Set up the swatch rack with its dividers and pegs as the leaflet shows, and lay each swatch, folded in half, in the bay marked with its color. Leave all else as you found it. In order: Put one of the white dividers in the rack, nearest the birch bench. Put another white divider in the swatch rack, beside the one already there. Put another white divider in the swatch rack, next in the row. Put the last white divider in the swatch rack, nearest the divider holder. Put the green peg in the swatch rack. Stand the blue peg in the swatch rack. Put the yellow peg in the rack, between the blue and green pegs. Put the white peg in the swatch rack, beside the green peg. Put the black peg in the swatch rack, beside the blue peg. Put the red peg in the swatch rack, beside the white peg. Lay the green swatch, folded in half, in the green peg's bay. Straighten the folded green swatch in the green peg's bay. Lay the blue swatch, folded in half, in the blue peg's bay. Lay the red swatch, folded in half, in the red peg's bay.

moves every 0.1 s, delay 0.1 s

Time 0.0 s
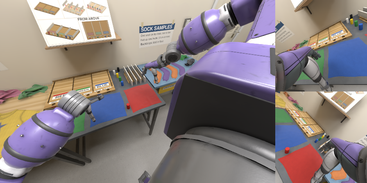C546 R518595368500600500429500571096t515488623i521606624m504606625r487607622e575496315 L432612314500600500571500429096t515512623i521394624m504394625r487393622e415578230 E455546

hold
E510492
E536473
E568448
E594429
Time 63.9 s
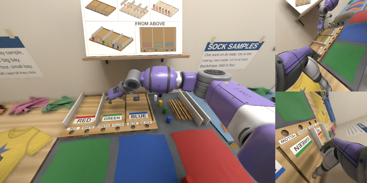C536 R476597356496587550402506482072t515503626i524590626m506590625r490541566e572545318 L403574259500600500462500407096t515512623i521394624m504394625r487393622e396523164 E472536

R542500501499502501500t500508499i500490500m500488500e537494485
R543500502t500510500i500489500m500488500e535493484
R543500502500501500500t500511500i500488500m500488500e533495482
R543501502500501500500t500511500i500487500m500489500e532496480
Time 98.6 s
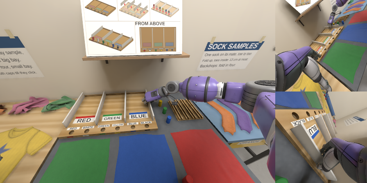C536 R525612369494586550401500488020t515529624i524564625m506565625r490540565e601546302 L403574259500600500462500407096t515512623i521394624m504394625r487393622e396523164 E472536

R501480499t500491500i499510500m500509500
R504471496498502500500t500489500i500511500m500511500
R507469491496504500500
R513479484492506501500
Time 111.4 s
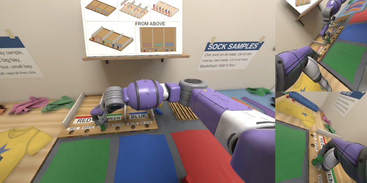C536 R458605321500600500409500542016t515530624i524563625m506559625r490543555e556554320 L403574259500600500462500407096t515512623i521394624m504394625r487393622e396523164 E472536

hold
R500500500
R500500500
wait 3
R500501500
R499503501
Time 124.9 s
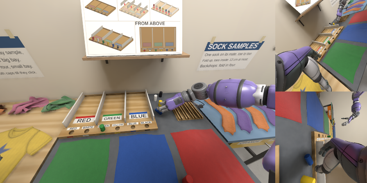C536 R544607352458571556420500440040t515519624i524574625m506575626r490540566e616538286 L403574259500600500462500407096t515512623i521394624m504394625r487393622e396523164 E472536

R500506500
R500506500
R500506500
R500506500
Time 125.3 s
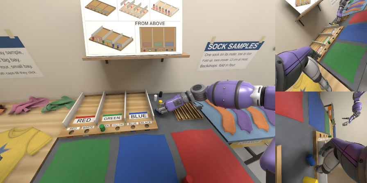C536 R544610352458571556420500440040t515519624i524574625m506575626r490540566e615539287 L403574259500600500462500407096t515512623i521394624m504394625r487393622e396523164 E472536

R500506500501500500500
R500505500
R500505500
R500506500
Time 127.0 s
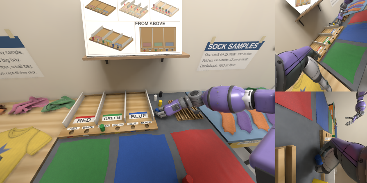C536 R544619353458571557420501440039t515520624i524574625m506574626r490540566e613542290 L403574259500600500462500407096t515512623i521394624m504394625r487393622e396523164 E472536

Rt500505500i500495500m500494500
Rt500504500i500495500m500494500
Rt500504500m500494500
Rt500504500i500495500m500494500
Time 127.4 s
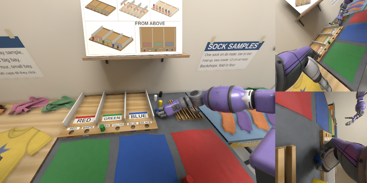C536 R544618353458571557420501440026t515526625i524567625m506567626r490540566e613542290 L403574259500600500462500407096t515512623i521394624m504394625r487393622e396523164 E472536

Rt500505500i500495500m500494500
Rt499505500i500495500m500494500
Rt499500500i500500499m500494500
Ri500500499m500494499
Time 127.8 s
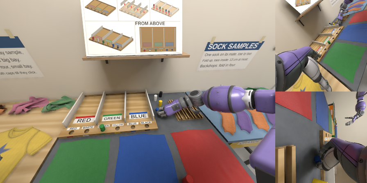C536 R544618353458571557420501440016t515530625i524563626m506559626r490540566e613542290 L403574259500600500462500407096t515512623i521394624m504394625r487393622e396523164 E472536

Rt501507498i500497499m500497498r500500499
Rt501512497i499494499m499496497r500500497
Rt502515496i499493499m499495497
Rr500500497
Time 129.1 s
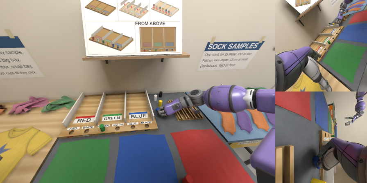C536 R544617353458571557420501440003t514537623i524559625m506552624r490541558e614541289 L403574259500600500462500407096t515512623i521394624m504394625r487393622e396523164 E472536

R499493500t501502500i500498500m500501500r500501499
R500493500t500499501
R500493500t500499501m500500501r500500501
R500493500t499496502i501500501m500500502r500498510
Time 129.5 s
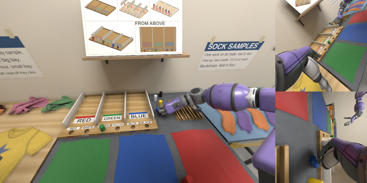C536 R544614352458571557420501440000t515540622i523556624m506553624r490542556e614540288 L403574259500600500462500407096t515512623i521394624m504394625r487393622e396523164 E472536

Rt500499502i500498501m500498502
Rt500501502i500497501m500498501
Rt500504501i500495500
R500500500t500495500i500505500m500509500
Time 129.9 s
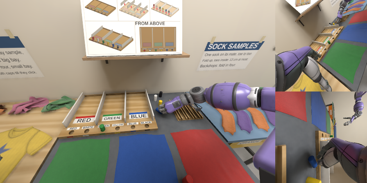C536 R544613353458571557420501440000t515539625i524554626m506551626r490540566e615540288 L403574259500600500462500407096t515512623i521394624m504394625r487393622e396523164 E472536

Rt500488500i500514501m500515500
Rt500483499i501521501m500516499
Rt500486500i500514500m500514500
Rm500508500
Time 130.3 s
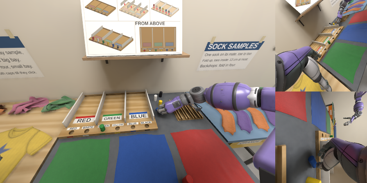C536 R544613353458571557420501440026t515527625i524569627m506566625r490540566e615540288 L403574259500600500462500407096t515512623i521394624m504394625r487393622e396523164 E472536

Rt500496500
hold
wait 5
R500501500499500500500
R499503501498500501500
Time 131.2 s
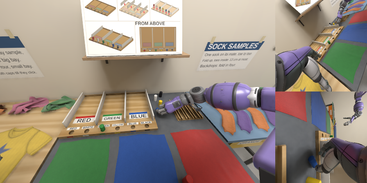C536 R544613352458571557420501440036t515521624i524572626m506572625r490540566e615540288 L403574259500600500462500407096t515512623i521394624m504394625r487393622e396523164 E472536

R499505502497500502500
R499505502496501502500
R499505502496501502500
R499505501497500502500
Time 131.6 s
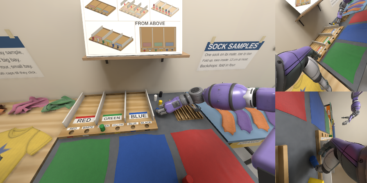C536 R543615353456572553420496440036t515521624i524572626m506572625r490540566e614541289 L403574259500600500462500407096t515512623i521394624m504394625r487393622e396523164 E472536

R500506501
R500506500
R500505500
R500504500
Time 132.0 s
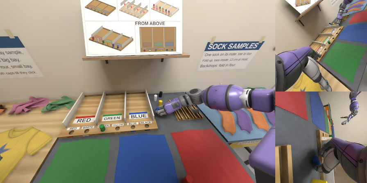C536 R543617353455573552420493440036t515521624i524572626m506572625r490540566e612543291 L403574259500600500462500407096t515512623i521394624m504394625r487393622e396523164 E472536

R500504500
R500503500
R500502500
R500502500
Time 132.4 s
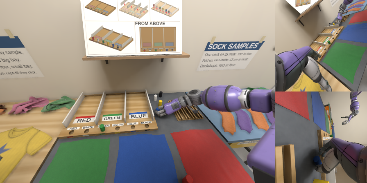C536 R543618353455573552420493440036t515521624i524572626m506572625r490540566e612543291 L403574259500600500462500407096t515512623i521394624m504394625r487393622e396523164 E472536

R500503500
R500503500
R500502500
R500502500
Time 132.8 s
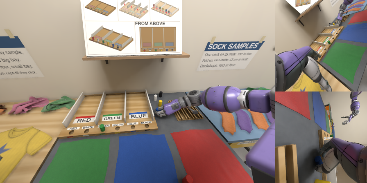C536 R543620353455573552420493440036t515521624i524572626m506572625r490540566e612544292 L403574259500600500462500407096t515512623i521394624m504394625r487393622e396523164 E472536

R500502500
hold
R500501500
Ri500500499
R500500500
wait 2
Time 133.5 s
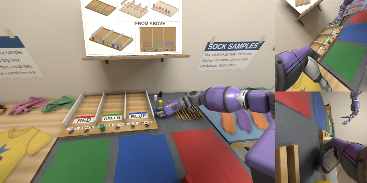C536 R543620353455573552420493440036t515521624i524572625m506572625r490540566e611544292 L403574259500600500462500407096t515512623i521394624m504394625r487393622e396523164 E472536

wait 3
Rt500501500m500499500
Rt500505500i500497501m500495500
hold
Rt500505500i500496500m500495500
Rt500504500i500493500m500495500
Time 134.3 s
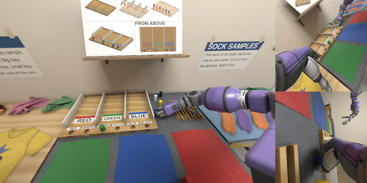C536 R543620353455573552420493440030t515525624i524571626m506569625r490540566e611544292 L403574259500600500462500407096t515512623i521394624m504394625r487393622e396523164 E472536

Rt500504500m500495500
Rt500504500i500494500m500495500
R501500501t500504500i500492499m500494500
Rt500499500m500500499
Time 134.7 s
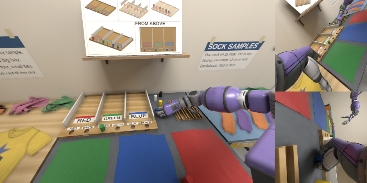C536 R543620353455573552420493440021t515528625i524565626m506564626r490540566e611544292 L403574259500600500462500407096t515512623i521394624m504394625r487393622e396523164 E472536

Rt500503499i500498499m500498499
Rt501509497i499498499m500497498r500500498
Rt501514496i499496498m500495498r500500497
Rt501512497m500495498
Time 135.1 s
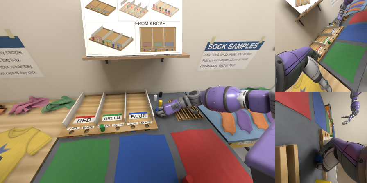C536 R543620353455573552420493440019t515528624i524563626m506562625r490540566e611544292 L403574259500600500462500407096t515512623i521394624m504394625r487393622e396523164 E472536

Ri499494498r500500497
Rr500500497
Rt501508498i499496499
Rt501507498r500500497
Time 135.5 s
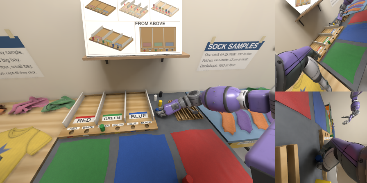C536 R543620353455573552420493440018t515529624i524563625m507562625r490541561e611544292 L403574259500600500462500407096t515512623i521394624m504394625r487393622e396523164 E472536

Ri500496499
Rm500496499r500501498
Rr500501498
hold
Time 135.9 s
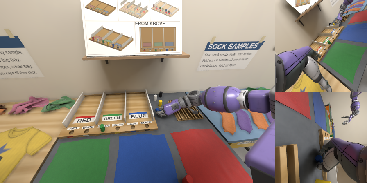C536 R543620353455573552420493440018t515529624i524563625m507562625r490541559e611544292 L403574259500600500462500407096t515512623i521394624m504394625r487393622e396523164 E472536

hold
hold
R500498500
R500496500
R500494500
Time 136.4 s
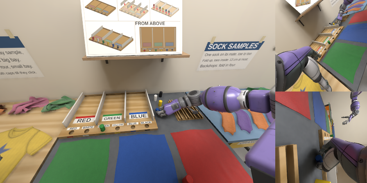C536 R543619353455573552420493440018t516529624i524563625m507562625r490541557e612544292 L403574259500600500462500407096t515512623i521394624m504394625r487393622e396523164 E472536

R500494500
R500494500
R500494500
R500494500
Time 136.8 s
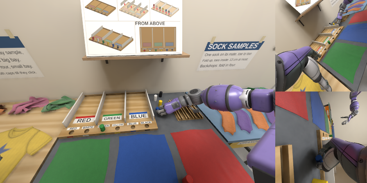C536 R543617353455573552420493440018t516529624i524563625m507562625r490541557e612543291 L403574259500600500462500407096t515512623i521394624m504394625r487393622e396523164 E472536

R500495500499500500500
R500497500
hold
hold
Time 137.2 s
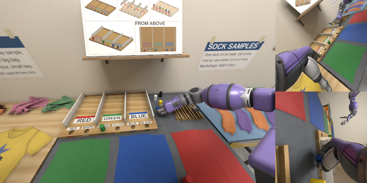C536 R543615353455573552420493440018t516529624i524563625m507562625r490541557e613542290 L403574259500600500462500407096t515512623i521394624m504394625r487393622e396523164 E472536

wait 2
R501492498
R502482496
R502474493498503499500
R502471491495505498500
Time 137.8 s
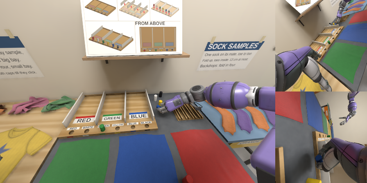C536 R544610352456573551420493441018t516529624i524563625m507562625r490541557e614540289 L403574259500600500462500407096t515512623i521394624m504394625r487393622e396523164 E472536

R501478492492507498500
R499488494490509498500m499495498r500501500
R498495495490510497500
R498495495490510497500
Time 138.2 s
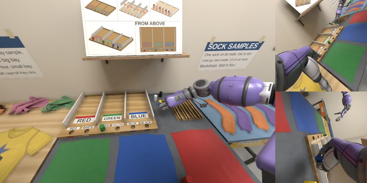C536 R544602349465581547413490452018t516529624i524563625m506562625r490542557e617536284 L403574259500600500462500407096t515512623i521394624m504394625r487393622e396523164 E472536

R498495495490510497500
R498495495490510497500
R498495495490510496500
R498495495490510496500
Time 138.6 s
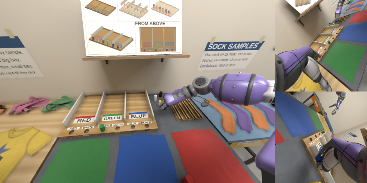C536 R544600346476589539406488468018t516529624i524563625m506561625r490542557e618535283 L403574259500600500462500407096t515512623i521394624m504394625r487393622e396523164 E472536

R498495495490511497500
R498496495490511497500
R498496495490510497500
R498495495490510497500
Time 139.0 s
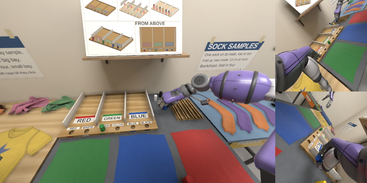C536 R544599344486595528402490485018t516529624i524563625m506561625r490542557e618534282 L403574259500600500462500407096t515512623i521394624m504394625r487393622e396523164 E472536

R498495496490510497500
R498496495490510497500
R498496495490510497500
R498496495490510497500
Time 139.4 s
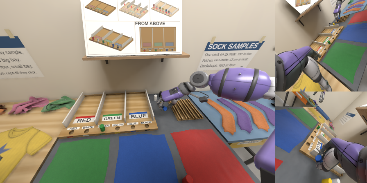C536 R543597341494599514400494502018t516529624i524563625m506561625r490542557e618534283 L403574259500600500462500407096t515512623i521394624m504394625r487393622e396523164 E472536

R497495496490510497500
R496496495490511499500
R493498495490511501500
R490500495491511504500
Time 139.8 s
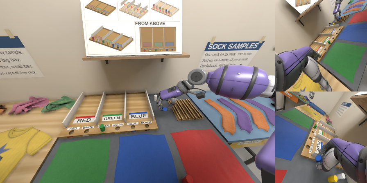C536 R542595338498600500402498519018t516529624i524563625m506561625r490542557e617534284 L403574259500600500462500407096t515512623i521394624m504394625r487393622e396523164 E472536

R488501496492510505500
R488501495492511506500
R487500495492511507500
R488500495493511506500
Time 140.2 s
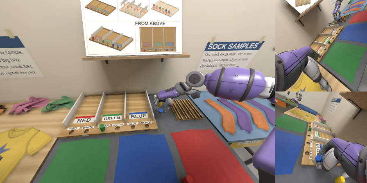C536 R536595336489599488407494535018t516529624i524563625m506561625r490542557e617535285 L403574259500600500462500407096t515512623i521394624m504394625r487393622e396523164 E472536

R488501495493510506500t499508498
R488501495492510506500
R488501495492511506500
R488501495493511507500
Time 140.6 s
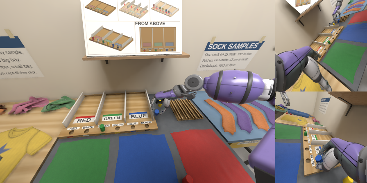C536 R530596333477595479414491550018t515529624i524563625m506561625r490542557e617535285 L403574259500600500462500407096t515512623i521394624m504394625r487393622e396523164 E472536

R488501495493511507500
R488501495492511506500
R488501495492510506500
R488502494492511506500
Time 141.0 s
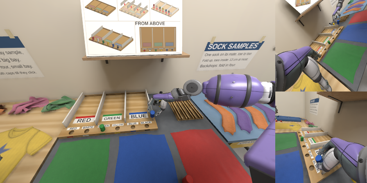C536 R524596331465590473425490565018t515529624i524563625m506561625r490542557e617536285 L403574259500600500462500407096t515512623i521394624m504394625r487393622e396523164 E472536

R487502494492511506500
R488501494493510506500
R488501494493511506500
R488501495492511506500
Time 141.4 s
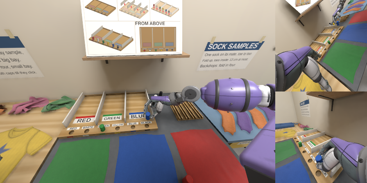C536 R519596328452582470437492577018t515529624i524563625m506561625r490542557e617536285 L403574259500600500462500407096t515512623i521394624m504394625r487393622e396523164 E472536

R488501495492511507500
R488502494493511506500t501507499
R486504494493511506500
R484506495493511506500
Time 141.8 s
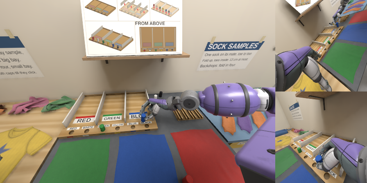C536 R513597326440574470452496588018t515529624i524563625m506561625r490542557e616538286 L403574259500600500462500407096t515512623i521394624m504394625r487393622e396523164 E472536

R482511496495510504500
R480515499497509502500
R480516500498508501500
R483515501499507501500
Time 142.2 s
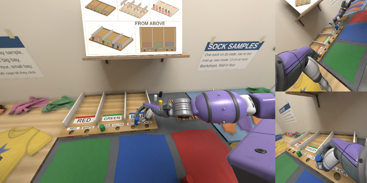C536 R504602325432569474465500594018t515529625i524563625m506561625r490542557e613543290 L403574259500600500462500407096t515512623i521394624m504394625r487393622e396523164 E472536

R486512502500505501500
R492506502
hold
R500500500
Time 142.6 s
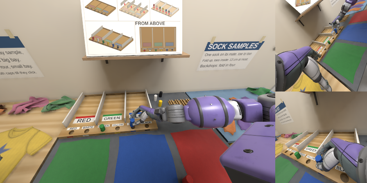C536 R499606325430568478470500595018t515529625i524563625m506561625r490542557e609551293 L403574259500600500462500407096t515512623i521394624m504394625r487393622e396523164 E472536

hold
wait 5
R501503500499501498500
R501506500499500496500
R500507500499500495500
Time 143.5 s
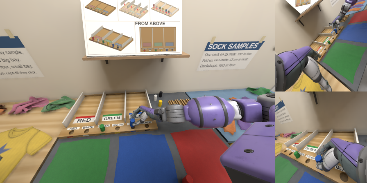C536 R499607325431569478471501596018t515529625i524563625m506561625r490542557e609551293 L403574259500600500462500407096t515512623i521394624m504394625r487393622e396523164 E472536

R500506501498500495500
R500504500
R500501500500500499500
hold
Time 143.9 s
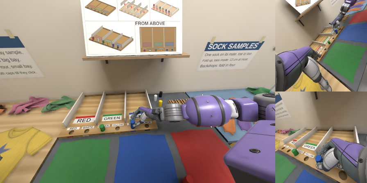C536 R500609325435572476471505595018t515529625i524563625m506561625r490542557e608551294 L403574259500600500462500407096t515512623i521394624m504394625r487393622e396523164 E472536

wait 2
R500501500
R500502501500499501500
R500502501
R500503500
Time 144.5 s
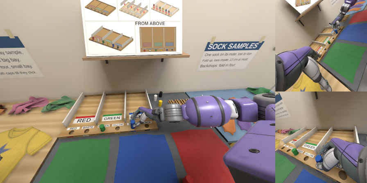C536 R500610325435572476470504595018t515529625i524563625m506561625r490542557e607552294 L403574259500600500462500407096t515512623i521394624m504394625r487393622e396523164 E472536

hold
R500502500
R500503500
R500503500
